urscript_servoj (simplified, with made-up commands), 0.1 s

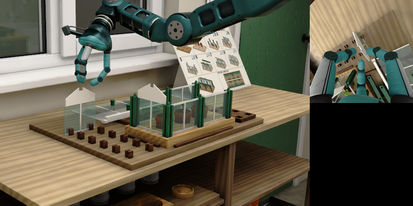R joints -3 58 48 61 -110 86, 623 171 1078, 2 34 -94, 42 -86 -30, 29, tips 0 -23 153, 20 11 152, -20 11 152. Torso joints 752. Base. Camera -433 1129 1380, 62 -75 -25, -77 -64 3
servoj([-0.0569, 1.0094, 0.8462, 1.0699, -1.9265, 1.4977])
rq_move(205)
set_thumb([0.000, -0.023, 0.153])
set_index([0.020, 0.011, 0.152])
set_middle([-0.020, 0.011, 0.152])
set_torso([0.752])
set_base([0.000, 0.000, 0.0000])

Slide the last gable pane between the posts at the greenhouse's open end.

servoj([-0.0629, 1.0184, 0.8123, 1.0613, -1.9295, 1.4550])
set_index([0.019, 0.012, 0.152])
set_middle([-0.020, 0.011, 0.153])
set_base([0.000, 0.000, -0.0002])
